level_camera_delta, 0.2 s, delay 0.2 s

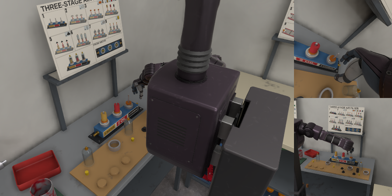R -34 680 994, 0 100 0, -54 0 84, 40, tips 13 13 104, 20 65 106, 5 65 105, -8 34 55, -18 33 50. Base. Camera 852, 1 58 82, 100 -2 0

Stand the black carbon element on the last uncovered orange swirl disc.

R544505511501535500501t500500500i500500500m500501500l500500499 B500500500
